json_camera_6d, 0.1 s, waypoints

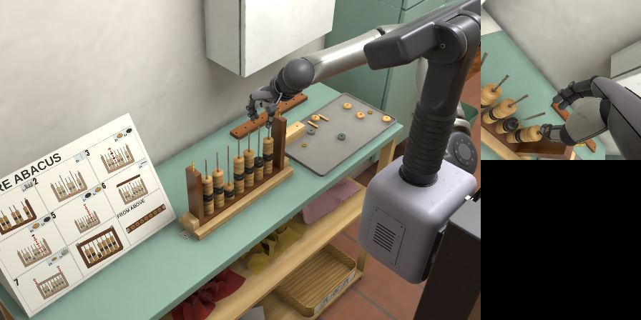R 52 -100 1412, 0 75 67, -70 -48 54, 33, tips 12 17 105, 20 63 106, 6 62 105, -9 34 52. Base. Camera 1086, 0 -75 -66
{"arm": {"position": [0.052, -0.100, 1.412], "rotation": [-0.718, 0.463, -0.520, -0.696, -0.479, 0.535], "gripper": 0.033, "thumb": [0.012, 0.017, 0.105], "index": [0.020, 0.063, 0.106], "middle": [0.006, 0.062, 0.105], "ring": [-0.009, 0.034, 0.052]}, "base": [0.000, 0.000, 0.000]}

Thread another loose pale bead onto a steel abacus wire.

{"arm": {"position": [0.070, -0.119, 1.418], "rotation": [-0.710, 0.469, -0.526, -0.705, -0.471, 0.531], "gripper": 0.036, "thumb": [0.012, 0.016, 0.105], "index": [0.020, 0.063, 0.106], "middle": [0.005, 0.064, 0.105], "ring": [-0.009, 0.034, 0.054]}, "base": [0.000, 0.000, 0.000]}
